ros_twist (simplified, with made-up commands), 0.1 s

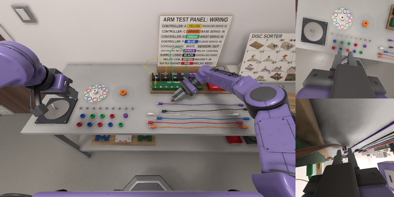R 584 -167 25, -28 71 -64, -93 -37 0, 21. L 422 291 245, 37 0 -93, 0 -100 0, 21. Head 0 52. Camera 126 0 595, 62 0 -78, 0 -100 0

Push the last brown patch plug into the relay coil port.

right_twist: {linear: {x: 0.000, y: 0.000, z: 0.000}, angular: {x: 0.00, y: 0.00, z: 0.00}}
right_gripper: {position: 0.021}
left_twist: {linear: {x: 0.000, y: 0.000, z: 0.000}, angular: {x: 0.00, y: 0.00, z: 0.00}}
left_gripper: {position: 0.021}
head: {pan: 0.00, tilt: 0.00}
